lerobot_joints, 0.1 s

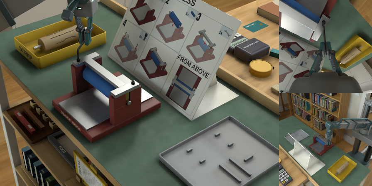R joints 10 109 101 101 1 -109 -44, 666 -101 163, 0 1 -100, -56 83 1, 4. Torso joints 541. Base. Camera 70 -1090 832, 50 62 -60, 78 -62 0
{"j1.pos": 9.6, "j2.pos": 109.3, "j3.pos": 101.1, "j4.pos": 101.1, "j5.pos": 0.7, "j6.pos": -109.5, "j7.pos": -43.7, "grip.pos": 4, "t1.pos": 541.4, "forward.pos": 0.0, "left.pos": 0.0, "turn_left.pos": 0.0}

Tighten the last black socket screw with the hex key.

{"j1.pos": 10.6, "j2.pos": 109.0, "j3.pos": 104.8, "j4.pos": 104.8, "j5.pos": 0.4, "j6.pos": -108.6, "j7.pos": -31.3, "grip.pos": 0, "t1.pos": 541.2, "forward.pos": 0.1, "left.pos": 0.0, "turn_left.pos": 0.0}
